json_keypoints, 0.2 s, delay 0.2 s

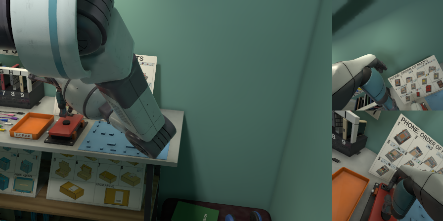R 664 -2 56, -1 0 -100, 98 -19 -1, 10, tips 24 37 133, 26 81 138, 9 55 93. L 726 -4 509, 0 0 -100, -100 0 0, 119, tips 22 14 152, 30 -130 154, 6 -130 154. Camera -634 -375 707, 91 -1 -42, 2 -100 7
{"right": {"points": [664.8, -2.4, 175.6, 649.0, 0.6, 55.7, 678.5, -5.2, 55.4], "thumb": [24.2, 37.2, 133.3], "index": [25.6, 80.7, 137.5], "middle": [8.8, 54.6, 92.7]}, "left": {"points": [726.7, -3.4, 629.3, 656.8, -3.9, 509.5, 795.8, -4.2, 509.1], "thumb": [21.5, 13.5, 151.9], "index": [29.9, -129.7, 153.6], "middle": [5.8, -130.2, 154.5]}}

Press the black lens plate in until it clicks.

{"right": {"points": [662.6, -5.5, 179.6, 648.4, -3.2, 59.5, 677.4, -8.9, 59.6], "thumb": [24.3, 37.9, 133.3], "index": [25.6, 79.7, 135.4], "middle": [8.8, 54.5, 92.6]}, "left": {"points": [726.5, -3.6, 628.7, 656.5, -4.0, 509.0, 795.5, -4.3, 508.5]}}
